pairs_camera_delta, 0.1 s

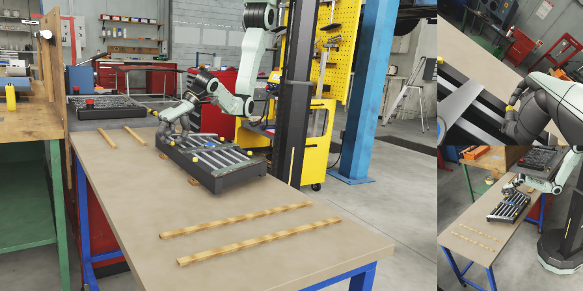R -168 -2 1213, -12 97 21, -87 0 -50, 5, tips 22 38 128, 25 70 131, 8 54 75, -14 52 68. Base. Camera 398, 5 -96 -28

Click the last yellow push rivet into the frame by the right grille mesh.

position x=+0 y=-6 z=-2 grip=+5 thumb thumb_x=+0 thumb_y=-5 thumb_z=+0 index index_x=-1 index_y=+5 index_z=+0 middle middle_x=+0 middle_y=+0 middle_z=+1 ring ring_x=+0 ring_y=+0 ring_z=-1 | base forward=+0 left=+0 turn_left=+0.0
